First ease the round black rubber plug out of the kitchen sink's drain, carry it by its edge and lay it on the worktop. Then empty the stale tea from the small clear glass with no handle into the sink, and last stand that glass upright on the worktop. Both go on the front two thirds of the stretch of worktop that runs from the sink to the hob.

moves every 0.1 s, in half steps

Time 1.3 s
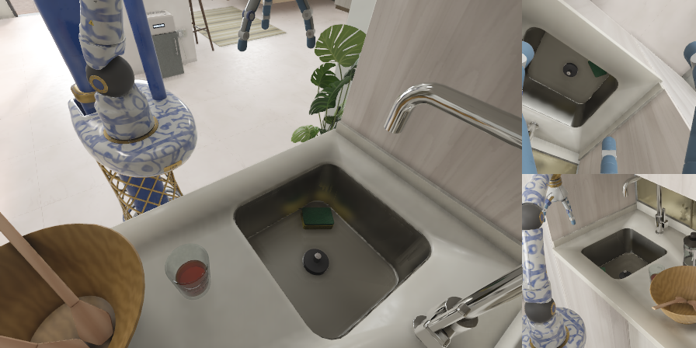C546 R508548398499600500576500565142t500418647i571541647m429541647e429502412

hold
R502506494500504500500t500506500i495497500m505497500
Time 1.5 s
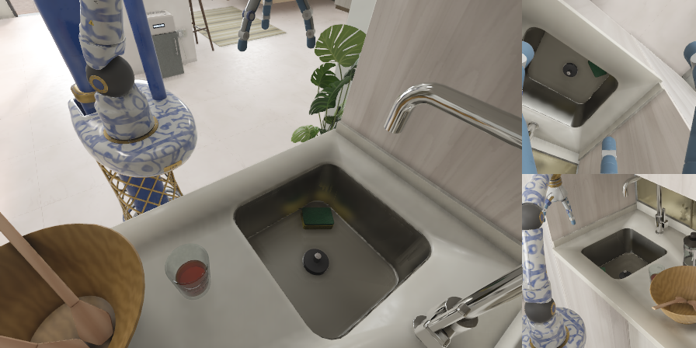C546 R508549398500600500576500565142t500418647i570541647m430541647e429502412

R506516486502510498500t500512500i490494500m510494500
R510528476504520496500t500511500i490494500m510494500
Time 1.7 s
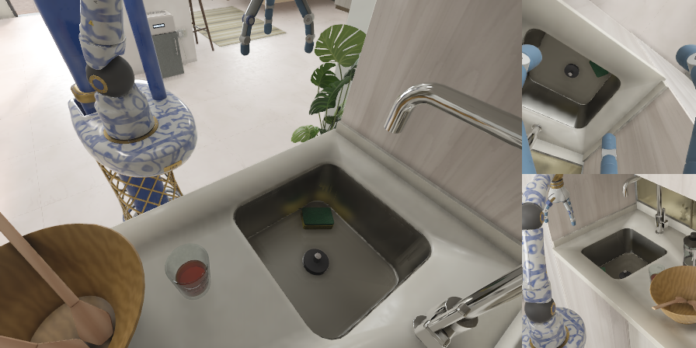C546 R509551396500600501579499561130t500427647i563536647m437536647e429502412

R512538468504526494500t500509499i491495499m509495499
R514544462504530494500t500506500i491495500m509495500
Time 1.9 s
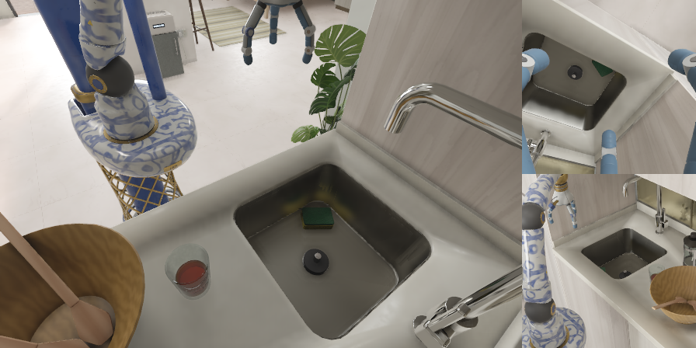C546 R510555393503600502585497553118t500433647i557533647m443533647e430502411

R516548460504534494500t500505500i491495500m509495500
R518550460504536492500t500506500i496498500m504498500
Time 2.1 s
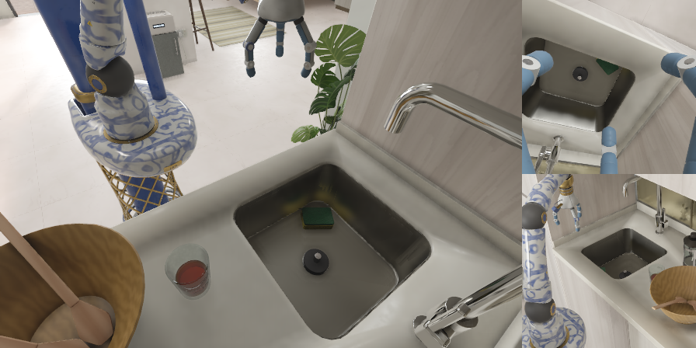C546 R512561389505600503591494541107t500436647i552530647m448530647e430503410

R516548460504536492500t500507500i497498500m503498500
R514544460504536492500t500500501i494497500m506497500
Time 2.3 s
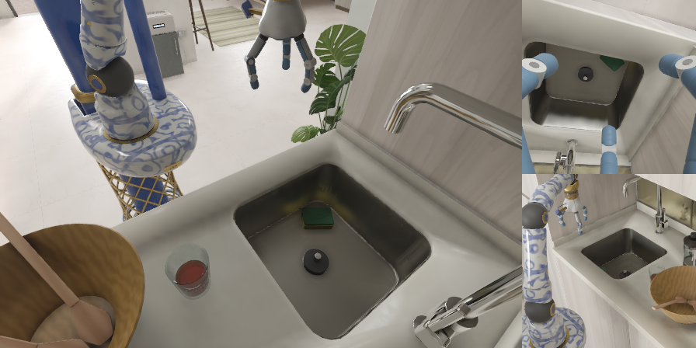C546 R513566384508600504596491528103t500440647i551530647m449529647e431503409

R514544462504536492500t500509501i481489499m519489499
R514544462504536492500t500502500i501500500m499500500
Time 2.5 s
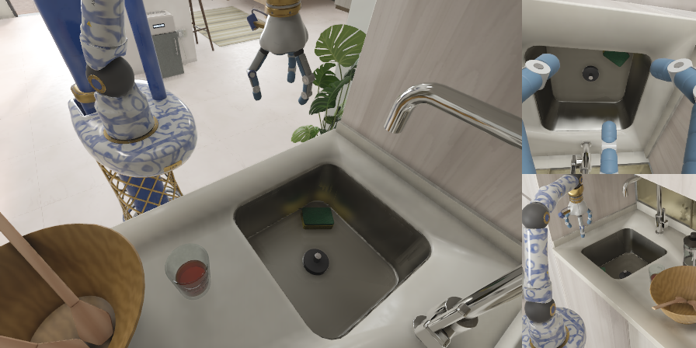C546 R515571380512599504598488515085t500443648i541524647m459524647e432503408

R516546464506536492500t500501499i506503500m494503500
R516544464506534494500
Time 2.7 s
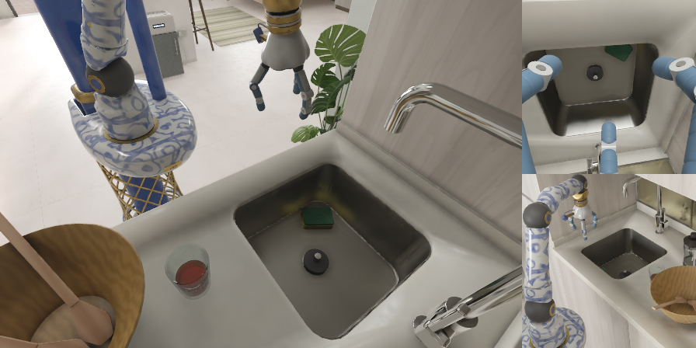C546 R517576376515599505599485501097t500442647i548528647m452528647e433504407

R514542464504534494500
R512544464504536492500
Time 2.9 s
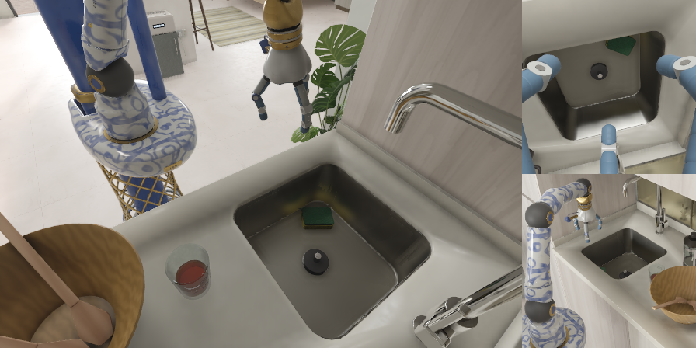C546 R518580372517598504598483488100t500442647i550529647m450529647e435505405

R514544464504536492500
R514544464504536492500
